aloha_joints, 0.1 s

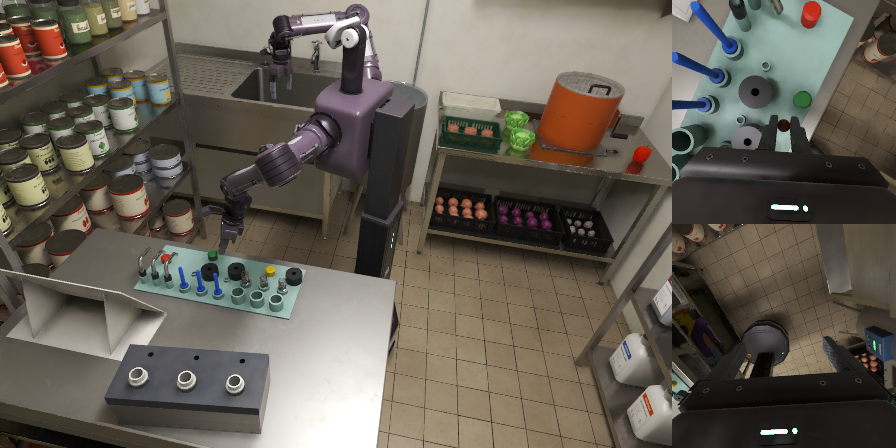R joints -35 144 46 99 -79 40 139, 488 -239 353, -1 0 -100, 0 -100 0, 110. L joints 40 114 -77 134 -40 -25 143, 291 452 85, 27 20 -94, 60 -80 0, 17. Torso joints 750. Base. Camera -503 1290 1109, 32 -71 -63, -89 -45 6
[0.690, 1.986, -1.343, 2.344, -0.699, -0.440, 2.500, 0.16, -0.604, 2.505, 0.810, 1.729, -1.384, 0.704, 2.435, 1.00, 0.750, 0.000, 0.000, 0.000]

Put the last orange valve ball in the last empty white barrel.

[0.688, 1.999, -1.352, 2.356, -0.684, -0.445, 2.495, 0.11, -0.593, 2.493, 0.812, 1.746, -1.387, 0.701, 2.439, 1.00, 0.750, -0.025, -0.007, -0.014]
